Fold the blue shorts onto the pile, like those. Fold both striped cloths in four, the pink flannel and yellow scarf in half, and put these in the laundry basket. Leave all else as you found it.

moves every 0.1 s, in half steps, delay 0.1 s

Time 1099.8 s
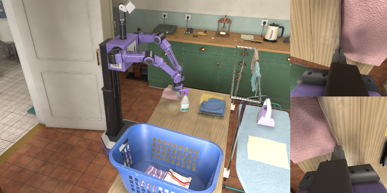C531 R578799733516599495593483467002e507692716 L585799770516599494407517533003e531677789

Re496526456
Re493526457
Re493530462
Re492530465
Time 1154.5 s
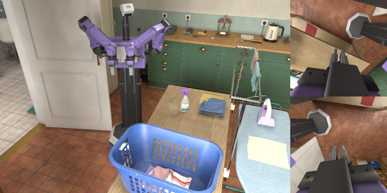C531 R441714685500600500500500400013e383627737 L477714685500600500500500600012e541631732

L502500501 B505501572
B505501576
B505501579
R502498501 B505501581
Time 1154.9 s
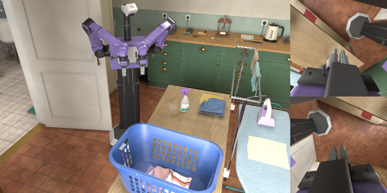C531 R464714681500600500523500403013e396627718 L500714689500600500477500597012e551631750

B505501582
B506501583
B506501584
L502500501 B505501584
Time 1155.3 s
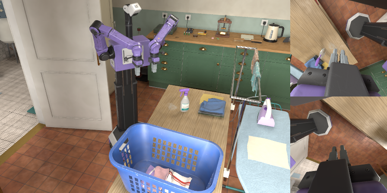C531 R491714683500600500546500411013e415627702 L523714700500600500453500588012e557631771

B505501583
B505501582
B505501581
B505501578
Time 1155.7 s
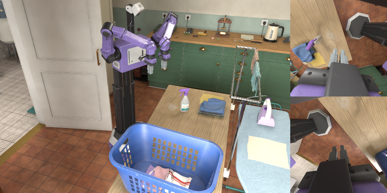C531 R515714692499600500567500426013e438627691 L542714716500600500433500574012e558631794

B505501575
B505501571
B504501568
L498498499 B504501563
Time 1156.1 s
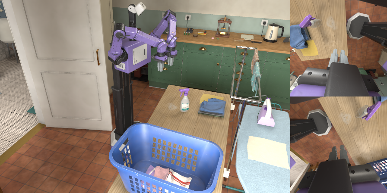C531 R535714704499600500581500442013e459627687 L556714734500600500418500558012e554631813

R497500501 B503501558
B503501553
B503501547
B503501541
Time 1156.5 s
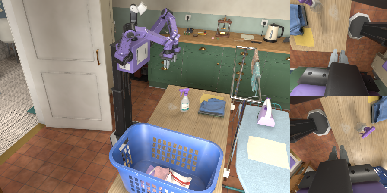C531 R547714716500600500590500456013e475627686 L563714749500600500410500544012e548631826

B502501534
R499500497 L499500497 B501501528
B501501522
B500501515
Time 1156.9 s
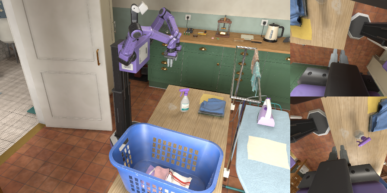C531 R552714723500600500593500464013e484627687 L566714757500600500407500536012e544631833

L499500497 B500501508
hold
hold
hold
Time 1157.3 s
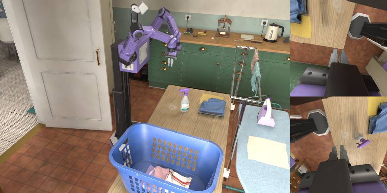C531 R553714724500600500594500465013e485627687 L566714758500600500406500534012e543631834

hold
B500500500
R500504500 L500504500
R500518500e500518500 L500518500e500518500
R500538500e500536500 L500538500e500536500
R500554500e502550501 L500554500e500550500
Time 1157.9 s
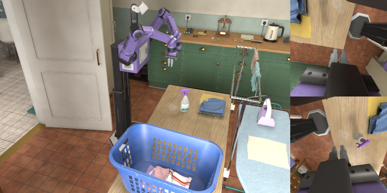C531 R553716724500600500594500465013e485630687 L566716758500600500406500534012e543634833

R500558500e502552501 L500558500e503552499
R500558500e503550499 L500556500e503552499
R500552500e500548500 L500550500e500548500
R500542500e498546499 L500542500e497546501
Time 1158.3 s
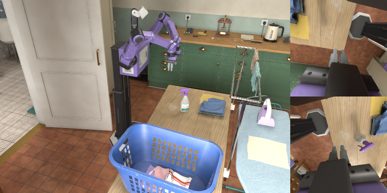C531 R553726724500600500594500465013e485637687 L566726758500600500406500534012e544641833

R500526500e494540499 L500528500e497540503
hold
hold
hold
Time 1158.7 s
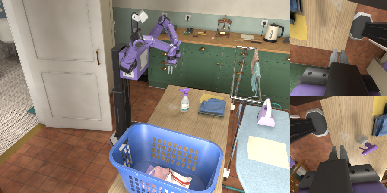C531 R553732724500600500594500465013e485645687 L566732758500600500406500534012e543649834

hold
hold
R522518515498500495503 L522518515498500495500
R546536530496500489496 L544534529496500489503
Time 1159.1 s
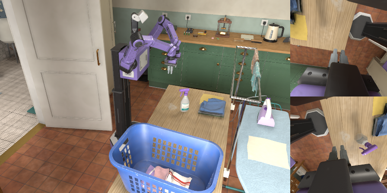C531 R554732724501600499594499465016e486645688 L567732758501600500406501534012e544649834

R565548541494500484500 L561548539495500487500
R571550542494500484500 L567550540494500484496
R572550535495500482500 L570552534494500484500
R571552528495500482500 L569552527495500482500
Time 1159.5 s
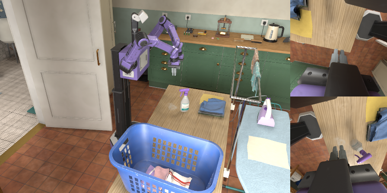C531 R567741732510599496593489466008e497647697 L579741765510599496407511534008e546651838

R570556521496498480500 L569554518493500481500
R572560516494498480500 L572558511493500481500e526522496
R576562507494500480503 L574560501491500481500e530524483
R580564499492500479503 L576564493492500479503e532524469
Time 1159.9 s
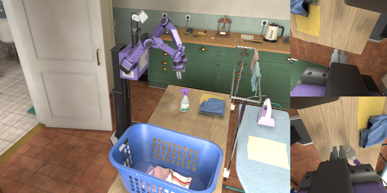C531 R580752735521597492592477467011e506653706 L592752768521597492408523533008e551656838

R583566492493500477495 L579566486493500477503e532522455
R585570487492500474488 L582570480491500476489e532526444
R588572481492500474500e553558533 L586570476491500476500e532532435
R591572480490500473500e557570515 L590572473490500473500e533538429
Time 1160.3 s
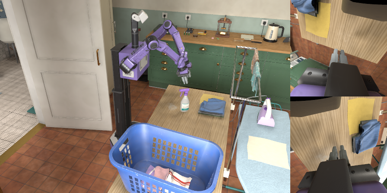C531 R595765733535593487587463468011e516662714 L608765765535593487413537532000e558661829

R591572478492500474500e556580502 L592572472490500473500e531542424
R590574476492500474500e554586498 L591574469489500475500e529550419
R592576472493500477500e552598489 L592574468490500478500e531564424
R593576470493500477500e549612479 L591574465492500479500e534580436
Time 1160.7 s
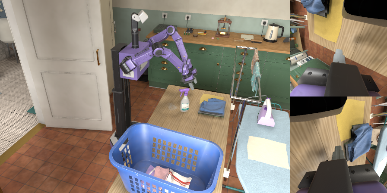C531 R612779729548586482581449471000e527678713 L625779760548586482419551529000e564670815

R596576467492500479500e542626471 L594574464494500480500e535594448
R596574465494500480500e532638473 L594574464493500481500e534604459
R584568466493500481500e520628490 L585568469492500483500e529602471
R567562469494500484500 L569558475492498483500
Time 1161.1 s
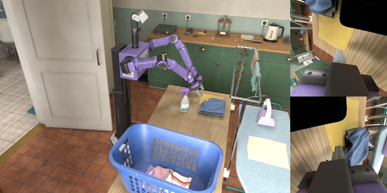C531 R630793723558579479574439473000e533702709 L642793754557579479426561527000e570688806

R543548483495500487500 L546544482495498487500
R524538491496500489500 L525536489496500489500
R513528495 L512528492
R506524496 L504524495
